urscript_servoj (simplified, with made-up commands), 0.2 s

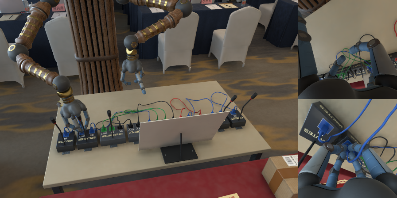R joints 32 60 -86 78 60 -72 -48, 804 -95 77, 19 19 -96, -6 98 18, 8, tips 0 -15 177, 15 0 179, -1 12 178, -10 -1 177. L joints 56 87 -112 124 75 -73 1, 532 233 164, 0 0 -100, -35 94 0, 24, tips 0 22 162, 143 0 160, 0 -22 163, -146 0 157. Torso joints 384. Base. Camera 1773 102 965, -79 15 -60, 19 98 0
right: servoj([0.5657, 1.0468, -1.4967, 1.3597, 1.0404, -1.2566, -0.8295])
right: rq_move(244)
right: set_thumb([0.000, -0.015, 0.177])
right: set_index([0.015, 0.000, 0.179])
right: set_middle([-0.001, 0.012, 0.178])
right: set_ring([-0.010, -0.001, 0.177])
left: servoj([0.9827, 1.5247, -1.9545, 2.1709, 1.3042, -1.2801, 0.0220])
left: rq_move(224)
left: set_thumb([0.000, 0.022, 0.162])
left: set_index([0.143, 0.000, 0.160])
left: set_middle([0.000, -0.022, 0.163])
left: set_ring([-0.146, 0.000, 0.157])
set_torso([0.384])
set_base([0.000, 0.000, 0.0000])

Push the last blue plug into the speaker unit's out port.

right: servoj([0.5638, 1.0609, -1.5115, 1.3448, 1.0784, -1.2414, -0.9079])
right: rq_move(255)
right: set_thumb([0.000, 0.010, 0.159])
right: set_index([-0.025, 0.000, 0.147])
right: set_middle([0.000, -0.026, 0.147])
right: set_ring([0.027, 0.000, 0.147])
left: servoj([0.9837, 1.5267, -1.9522, 2.1732, 1.3063, -1.2812, 0.0225])
left: set_index([0.147, 0.000, 0.157])
left: set_middle([0.000, -0.023, 0.163])
set_torso([0.383])
